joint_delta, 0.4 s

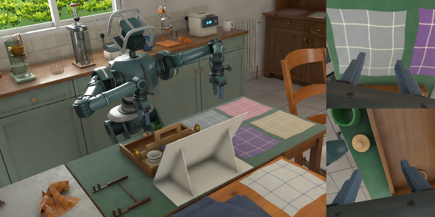R joints 88 42 -79 133 -84 98 3, 308 -127 131, 0 0 -100, 100 -5 0, 71. L joints 122 62 -113 109 -74 92 -59, 418 299 180, -1 1 -100, 97 -23 -1, 54. Torso joints 302. Base. Camera 1730 -878 901, -78 48 -41, 56 83 -9

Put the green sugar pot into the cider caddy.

R500501500500500500499500 L500500500500500500501500 B479561497
